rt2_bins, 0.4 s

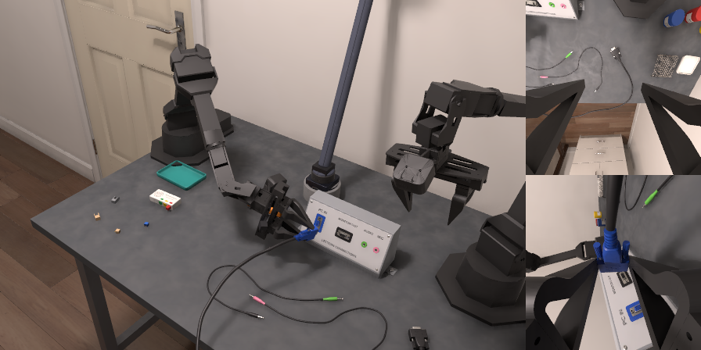R 248 113 103, -22 93 -29, 11 -27 -96, 33. L 293 372 314, 1 9 -100, -1 100 9, 66. Camera 977 556 844, -65 -50 -57, -61 79 0

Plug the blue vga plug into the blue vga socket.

0 119 126 125 145 95 170 167 128 128 128 128 128 128 0
